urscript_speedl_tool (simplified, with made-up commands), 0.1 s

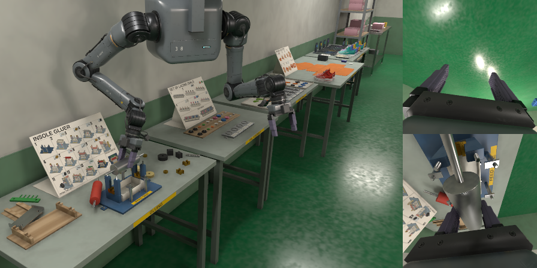R -324 748 1446, -23 91 -35, 85 0 -53, 49. L 374 580 1460, 23 94 -27, 89 -10 45, 94. Base. Camera 908, 1 38 92, 100 -2 0

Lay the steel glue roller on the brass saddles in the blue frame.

right: speedl(in_tool([0.026, 0.006, 0.054, 0.00, 0.00, 0.00]), a=5)
right: rq_move(157)
left: speedl(in_tool([0.000, 0.000, 0.000, 0.00, 0.00, 0.00]), a=5)
left: rq_move(0)
set_base([0.000, 0.000, 0.00])
